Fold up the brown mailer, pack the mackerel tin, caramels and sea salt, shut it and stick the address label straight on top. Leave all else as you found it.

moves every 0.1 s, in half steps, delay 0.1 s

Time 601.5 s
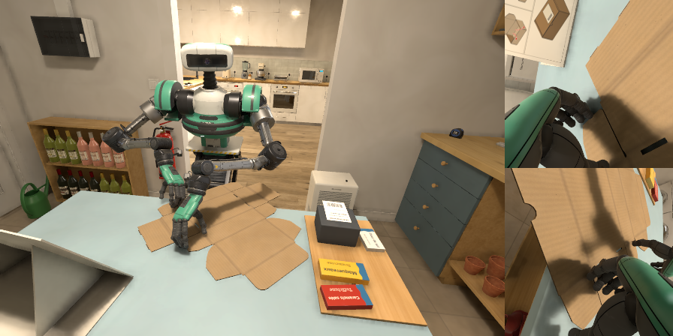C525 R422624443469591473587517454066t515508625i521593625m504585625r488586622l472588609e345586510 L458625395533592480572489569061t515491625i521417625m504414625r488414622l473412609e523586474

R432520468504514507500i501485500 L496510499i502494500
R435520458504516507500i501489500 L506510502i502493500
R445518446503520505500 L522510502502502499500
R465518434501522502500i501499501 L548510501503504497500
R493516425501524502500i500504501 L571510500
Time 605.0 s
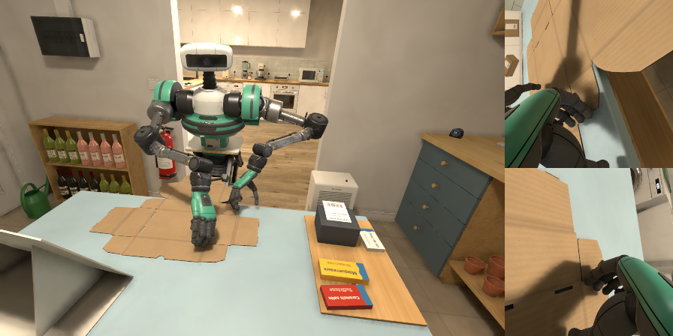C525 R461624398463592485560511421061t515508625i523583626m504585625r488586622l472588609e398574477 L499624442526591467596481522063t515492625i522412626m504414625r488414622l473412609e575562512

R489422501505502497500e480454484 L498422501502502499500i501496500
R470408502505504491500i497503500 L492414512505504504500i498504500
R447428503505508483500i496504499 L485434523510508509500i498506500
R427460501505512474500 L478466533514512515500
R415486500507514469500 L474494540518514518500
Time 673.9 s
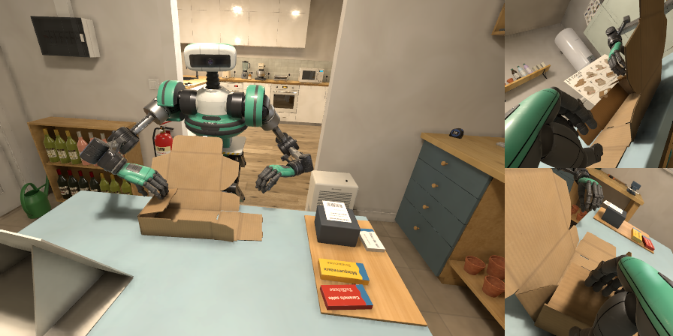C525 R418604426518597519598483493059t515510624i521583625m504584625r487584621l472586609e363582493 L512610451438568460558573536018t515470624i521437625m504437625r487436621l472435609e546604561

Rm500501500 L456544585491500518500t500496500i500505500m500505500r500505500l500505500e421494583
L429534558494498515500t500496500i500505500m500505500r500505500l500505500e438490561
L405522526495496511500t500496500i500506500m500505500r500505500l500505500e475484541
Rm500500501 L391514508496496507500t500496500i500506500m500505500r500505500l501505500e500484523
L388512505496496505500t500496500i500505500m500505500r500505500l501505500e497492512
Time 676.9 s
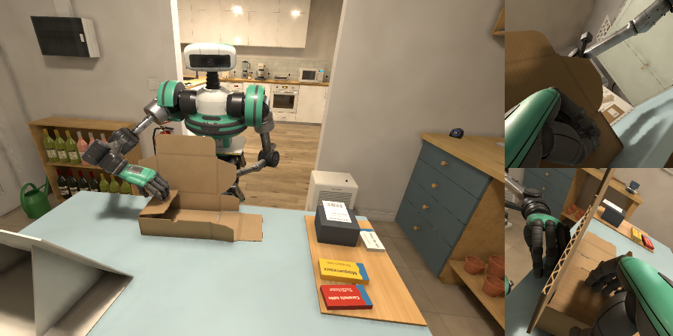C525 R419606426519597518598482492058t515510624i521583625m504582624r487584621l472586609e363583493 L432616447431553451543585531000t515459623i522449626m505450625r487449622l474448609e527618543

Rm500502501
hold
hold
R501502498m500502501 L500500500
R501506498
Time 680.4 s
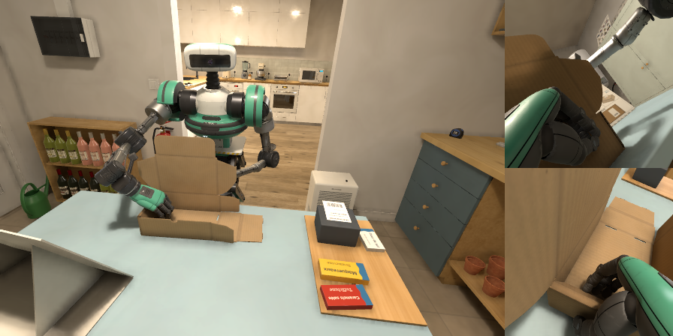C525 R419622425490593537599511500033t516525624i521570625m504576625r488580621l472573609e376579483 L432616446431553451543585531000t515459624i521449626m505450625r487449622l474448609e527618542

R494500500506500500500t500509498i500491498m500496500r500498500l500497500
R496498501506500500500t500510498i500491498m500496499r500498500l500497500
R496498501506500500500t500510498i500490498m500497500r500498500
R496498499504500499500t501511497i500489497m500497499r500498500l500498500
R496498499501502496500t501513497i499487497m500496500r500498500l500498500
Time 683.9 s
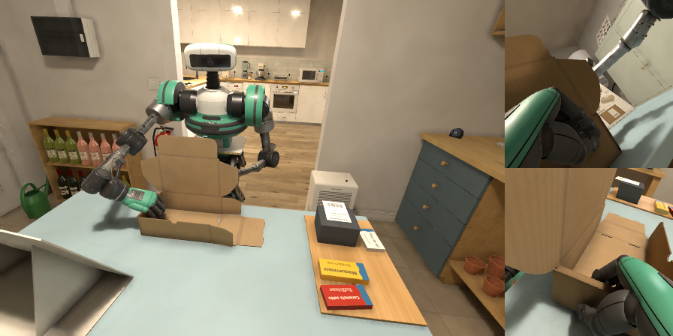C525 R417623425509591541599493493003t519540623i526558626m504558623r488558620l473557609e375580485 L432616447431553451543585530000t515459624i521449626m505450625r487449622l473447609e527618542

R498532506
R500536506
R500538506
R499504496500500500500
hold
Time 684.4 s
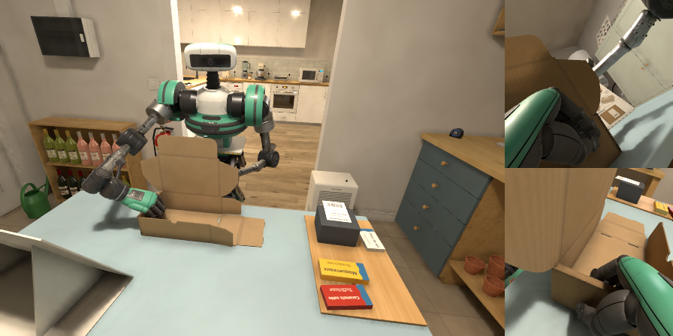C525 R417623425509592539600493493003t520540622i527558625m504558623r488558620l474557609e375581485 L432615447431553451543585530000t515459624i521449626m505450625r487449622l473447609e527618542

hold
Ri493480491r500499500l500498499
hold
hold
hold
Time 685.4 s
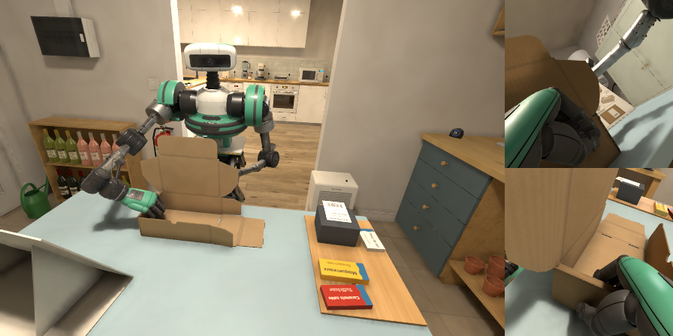C525 R417623424509592539600492494003t519541622i522559626m504558624r488558620l472556609e376580485 L432615447431553451543585530000t515459624i521449626m505450625r487449622l473447609e527618542

hold
R500528500504502501500
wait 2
L534502506
L569502514
L589502508
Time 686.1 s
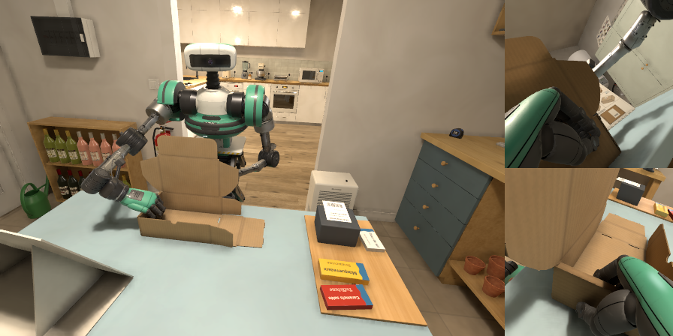C525 R417623424510592538600492494003t520541622i522559626m504558623r488558620l473556609e376580485 L437616448431553451543585530000t515459624i521449626m505450625r487449622l473447609e532616546

L595502495
L598502487
L598502485
L598500487
L597494491
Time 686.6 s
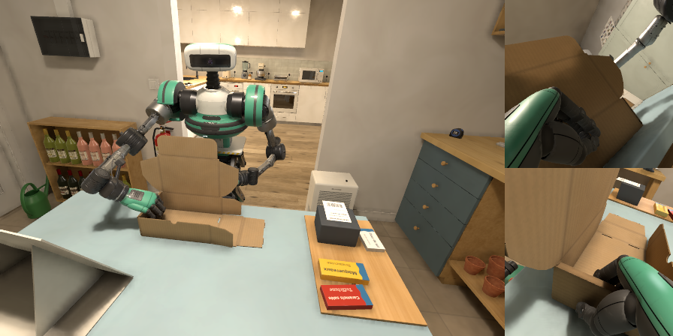C525 R417623424509592538600492494003t520541622i522559626m504558623r488558620l473556609e376580485 L463615448431553451543585530000t515459624i521449626m505450625r487449622l473447609e539611554

L587474501
L570456510
L539466507
L513488500
hold
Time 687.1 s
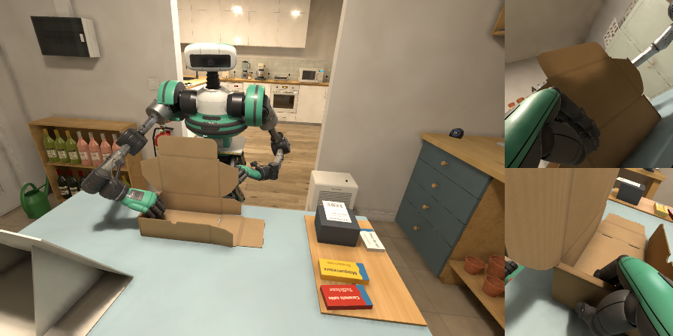C525 R417623424509592538600492494003t520541622i522559626m504558623r488558620l473556609e376580485 L480608450431553451543585530000t515459624i521449626m505450625r487449622l473447609e545606559

L499502496i500502499
L501504496502502501500
L506512493501514498500
L511522491501526496500e528500454
L514526489502530494500
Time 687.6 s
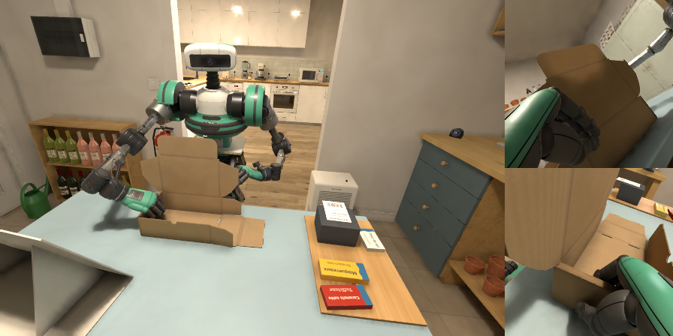C525 R417623424509592538600492494003t520541622i522559626m504558623r488558620l473556609e376580485 L481610450427554458547584526000t515459623i522449626m505450625r487449622l473447609e547606554

L514526489502532494500
L512526489502532494500
L512526489502532494500
L514526489500532494500
L511526491502534494500
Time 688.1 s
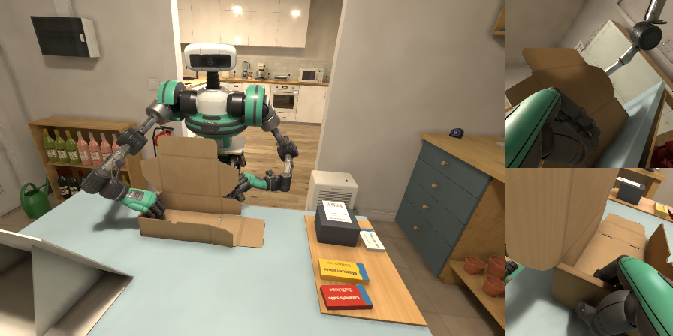C525 R417623424509592538600492494003t520541622i522559626m504558623r488558620l473556609e376580485 L485617449421558481557582510000t515459623i522449626m505450625r487449622l473447609e553606539

L511526491502534494500i499503499
L511524491502532494500
L511524491502532494500
L510524486502530494500
L508516467501518496500
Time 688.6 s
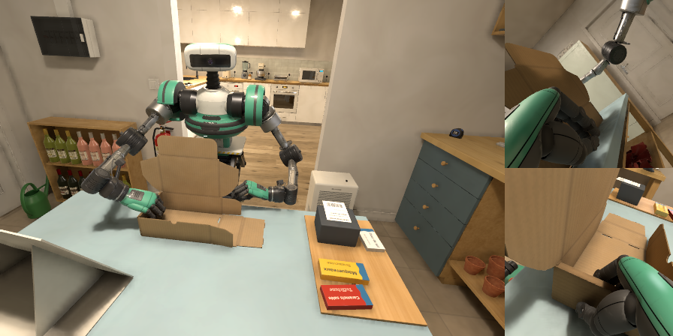C525 R417623424509592538600492494003t520541622i522559626m504558623r488558620l473556609e376580485 L488623449421562505561579492000t515459623i521449626m505450625r487449622l473447609e553605521

L506506445501508498500
L502502436501504498500
L500502435501504498500i500503499
L491502437501504498500e476486434
Rr500498500l500499500 L483502437501504498500e472484433
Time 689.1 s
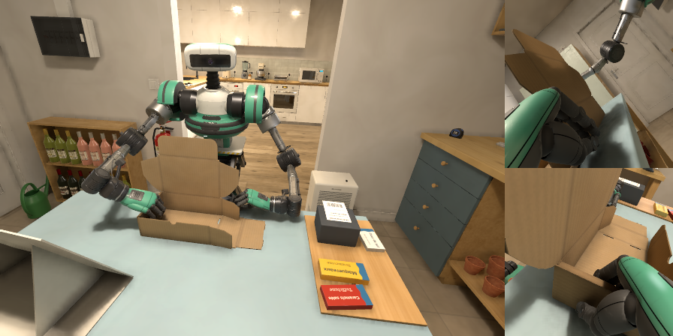C525 R417623424510592538599492494003t520541622i521559626m504558623r488558620l473556609e376580485 L489624434422562510561578489000t515459623i521449626m505450625r487449622l474447609e547604504

L476502439502504499500e463484435
L471502442502504499500e460482438
L463500447501504498500
Rr500497499 L455502455501506496500
L448502466501510490500
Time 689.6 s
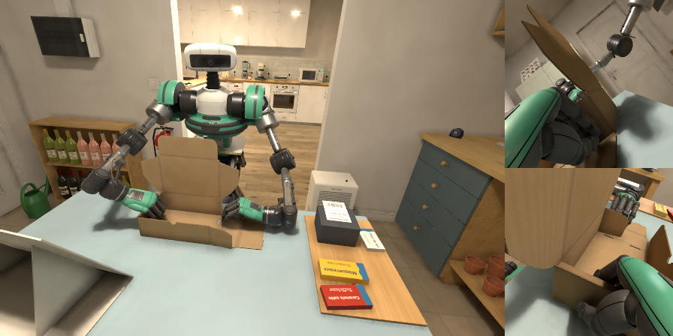C525 R417623424510592538599492494003t520541622i521559626m504558623r487557621l473556609e376581485 L480624421423563515561578487000t515459623i521449626m505451625r488450621l473447609e535598487

L444504479499514483500
L442504500496516478500
L443504517492516477500
L451502531494512479500
L462500537494510484500
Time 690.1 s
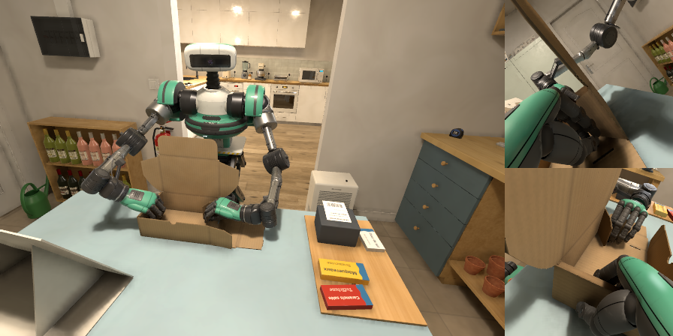C525 R417623424510592538599492494003t520541622i521559626m504558623r487557621l473556609e376581485 L466624423439576521572565475000t515459624i521450625m505451625r487449622l473447609e530596482

L480500525t500497499
Li500502499
L498504499
L502504494
L521504473503494509500
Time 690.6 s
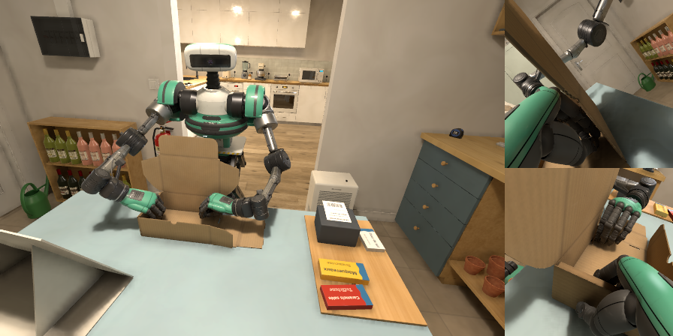C525 R417623424510592538600492494003t520541622i521559626m504558623r487557621l473556609e376581485 L464624426442579521574562472000t514459624i521450625m505451625r487449622l473447609e531598484

L543504452507486519500i500501500
L560496453507482519500
L562486468505478510500
L549472481500478492500e551498524
L535462487497482476500e560492524
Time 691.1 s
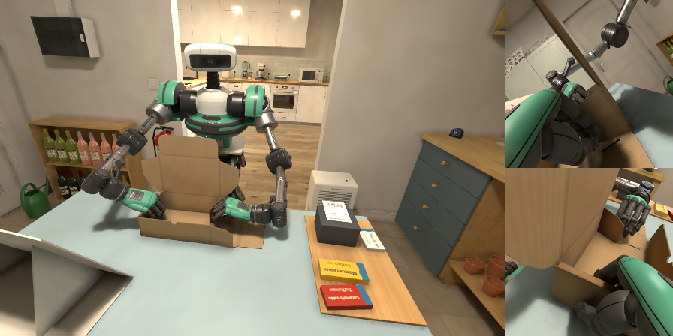C525 R417623424510592538600492494003t520541622i521559626m504558623r487557621l473556609e376580485 L477621417433573514572569487000t514459623i522449626m505450625r487449622l473447609e536596485

L526456489496484470500e555484518
L522456490496484470500
L522454490497484468500
L521460492496484470500i499503499
L512476493497490482500
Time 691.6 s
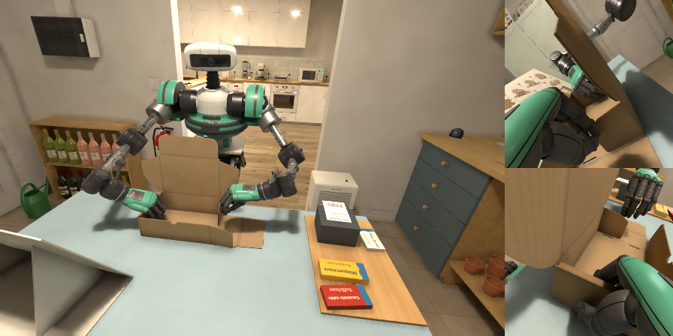C525 R417623424510592538600492494003t520541622i521559626m504558623r487557621l473556609e376580485 L485609415456590502590544497000t514459623i521449626m505450625r487449622l473447609e549590488

L504494495
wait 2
L499502496
Lt501496500
L500504494
L498504491
Lt501497499
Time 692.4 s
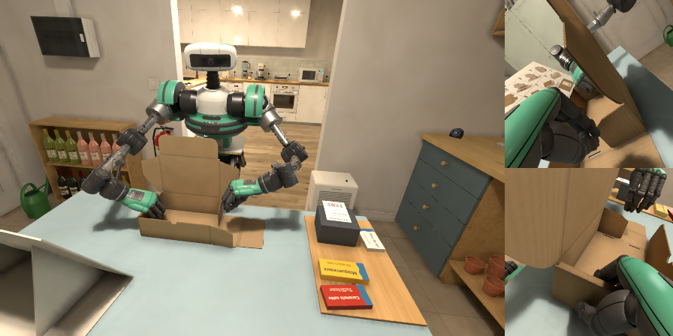C525 R417623424510592538600492494003t520541622i521559626m504558623r487557621l473556609e376580485 L485608415458591501590542498000t515459624i521449626m505450625r487449622l473447609e549590488

L499504496i500503499
hold
hold
L493500473504490493500t500499499i500501499m500499500r500499500l499499500
L487496452508478488500t500509500i500491501m499491501r499490501l498490502
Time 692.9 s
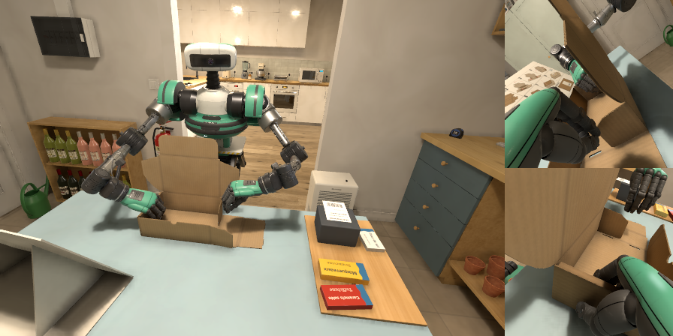C525 R417623424510592538600492494003t520541622i521559626m504558623r487557621l473556609e376580485 L485608414458591501591542499000t515459624i521449626m505450625r487449622l473447609e549589487

L483494445511472484500t500523501i500476501m499479501r500480501l498477502
L483496445509472484500t500530501i500471501m500469501r500470500l500475501
L483494443508472486500i499481499m500477499r501478499l501481499
L483494443508472486500i500489498m500487499r500487499l501489498
L483496445509472484500i500495499l501493498
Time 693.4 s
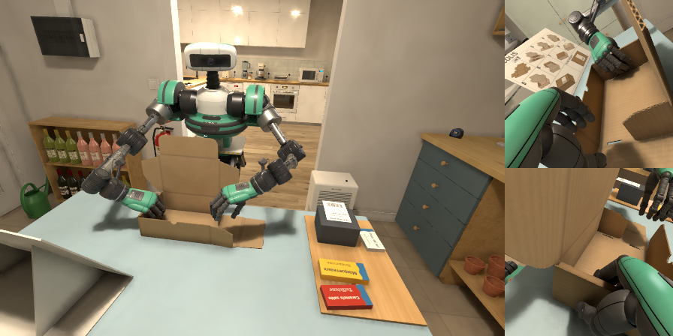C525 R417623424510592538600492494003t520541622i521559626m504558623r487557621l473556609e376580485 L482606400471596500593528525053t514488625i521421626m504419626r487419622l472419611e543584479

L483496443507472483500r500498500l501496499
L482494442506474485500
L482494442508474486500
L483496445509472484500
L483500445509472484500
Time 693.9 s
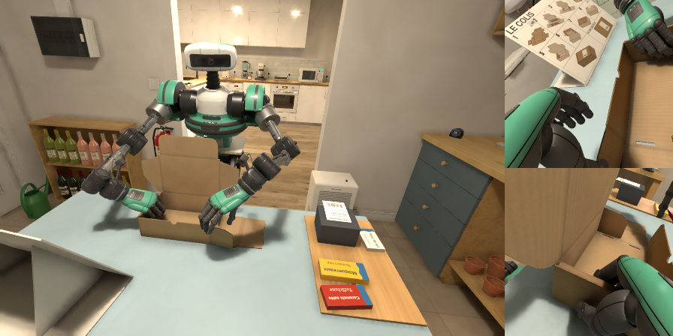C525 R417623424510592538600492494003t520541622i521559626m504558623r487557621l473556609e376580485 L478604386484599503586513549058t514490625i521417626m504417625r487416622l473414609e533576470

L483508445508472486500
L486524448506474485500
L491554468503484490500
L498576491501494496500
L513560514501496498500
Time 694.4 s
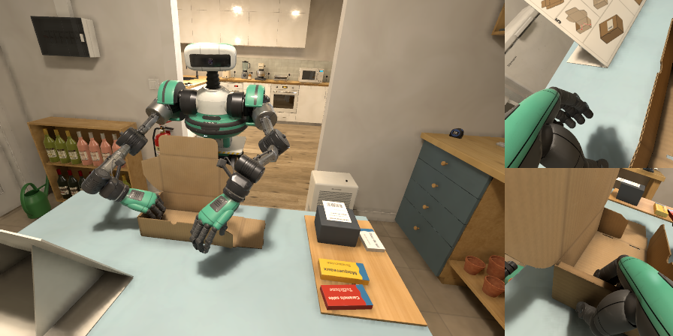C525 R417623424510592538600492494003t520541622i521559626m504558623r487557621l473556609e376580485 L475612376494600507575500566058t514490625i521417626m504417625r487416622l473414609e523573465

L521522529502492501500e555530525
L523504534506482502500
L518504530510472501500
L510504528514468502500t501500500
L504504530513468504500
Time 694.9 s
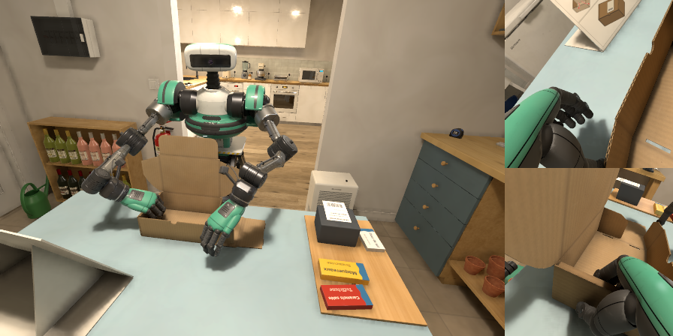C525 R417623424510592538600492494003t520541622i521559626m504558623r487557621l473556609e376580485 L480616384492599511564497577058t514489625i521417626m504417625r487416622l473414609e536579472

L497504530513466504500
L490504528513466504500
L482504524513466504500t501501499
L478504518511468505500t502502499
L471504514510472507500
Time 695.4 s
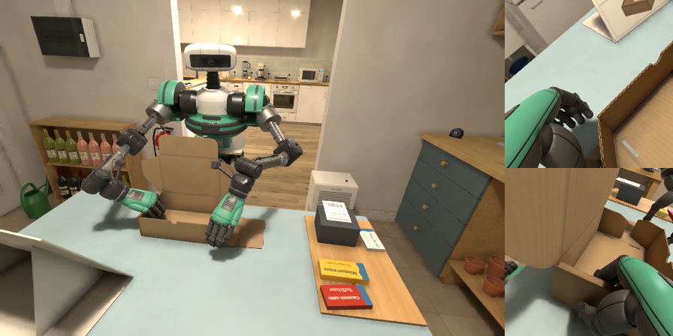C525 R417623424510592538600492494003t520541622i521559626m504558623r487557621l473556609e376580485 L477617393484597518537489592057t514489624i521417626m504417625r487416622l473414609e540583476

L462504510510478509500t502502500
L454504501507488511500
L448504491505496510500
L449504481503498509500
L454504472502498507500t503500501
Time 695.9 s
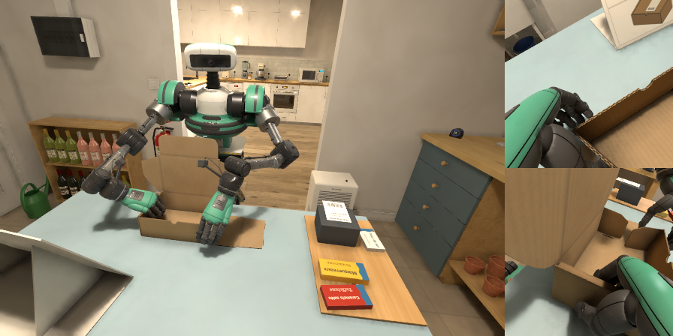C525 R417623424510592538600492494003t520541622i521559626m504558623r487557621l473556609e376580485 L466617394473594521526486596059t514491624i521417626m504417625r487416622l473414609e533585474

L461506461
L469506456
L482506470
L494504486t501497500
hold
